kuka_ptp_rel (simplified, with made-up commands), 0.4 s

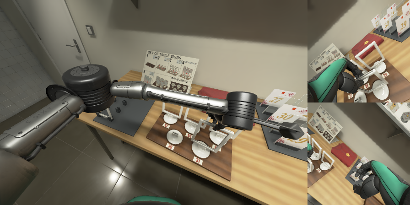R joints 100 121 -50 123 -77 95 -162, 239 -471 454, 1 0 -100, 98 -21 1, 22, tips 15 28 124, 24 65 125, 6 65 125, -10 40 66, -21 39 59. L joints 88 -3 -91 100 46 -83 82, 361 -212 216, 6 -3 -100, -91 41 -7, 3, tips 15 -36 124, 24 -53 126, 7 -54 125, -10 -43 56, -22 -42 51. Torso joints 353. Base. Head 4 41. Camera 98 7 566, 73 6 -68, 8 -100 0

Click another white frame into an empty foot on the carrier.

R: PTP_REL {A1 0.02, A2 0.04, A3 -0.01, A4 0.08, A5 0.01, A6 -0.03, A7 0.04}
R: GRIP(22.2)
L: PTP_REL {A1 0.03, A2 0.07, A3 0.06, A4 0.03, A5 0.04, A6 0.00, A7 -0.06}
L: GRIP(8.8)
L: SET_thumb({thumb_x -2.3, thumb_y 21.6, thumb_z 6.5})
L: SET_index({index_x 3.0, index_y -12.6, index_z 3.4})
L: SET_middle({middle_x 0.5, middle_y -12.4, middle_z 4.6})
